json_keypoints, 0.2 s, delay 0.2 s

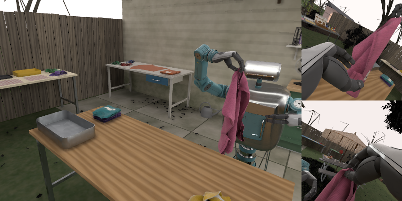R 560 -2 1403, -1 72 -70, 34 66 67, 0, tips 16 41 123, 21 56 124, 4 56 124. L 493 159 1192, -21 -95 -25, -97 24 -9, 47, tips 15 -16 124, 21 -78 125, 4 -77 125. Base. Camera 1528 270 1576, -72 -61 -34, -65 76 2
{"right": {"points": [561.1, -87.7, 1487.1, 556.2, -8.5, 1396.6, 563.0, 4.7, 1410.0], "thumb": [16.3, 41.3, 122.6], "index": [21.1, 56.0, 124.3], "middle": [4.0, 56.4, 123.8]}, "left": {"points": [518.7, 272.8, 1221.8, 460.8, 167.5, 1189.1, 525.1, 151.3, 1195.3], "thumb": [14.8, -15.9, 124.4], "index": [21.4, -77.7, 125.4], "middle": [4.1, -77.3, 125.4]}, "base": [0.0, 0.0, 0.000]}

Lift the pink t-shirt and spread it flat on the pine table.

{"right": {"points": [555.5, -93.4, 1487.1, 557.6, -14.1, 1396.5, 565.7, -1.3, 1410.1], "thumb": [16.1, 47.3, 120.0], "index": [20.7, 50.1, 122.2], "middle": [4.2, 55.6, 123.9]}, "left": {"points": [517.5, 266.6, 1218.1, 461.8, 159.7, 1186.7, 526.8, 145.0, 1192.4], "thumb": [14.9, -15.7, 124.4], "index": [21.4, -77.5, 125.5], "middle": [4.2, -76.7, 125.3]}, "base": [0.0, -0.1, 0.000]}
